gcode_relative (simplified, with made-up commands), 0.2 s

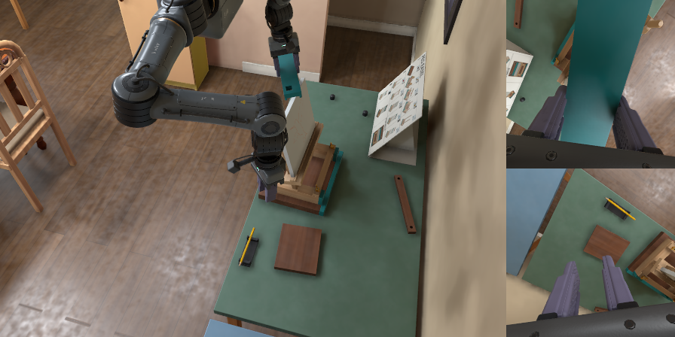R 329 -501 505, -1 0 -100, -67 74 0, 30. L 267 7 527, 18 -5 -98, -93 -34 -15, 54. Base. Camera 520 -1227 1464, -20 63 -75, 96 27 -2

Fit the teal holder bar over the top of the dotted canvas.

T2 G91 G1 X-4.5 Y-2.7 Z-9.2 A3.4 B-2.2 C-11.8 S44.4
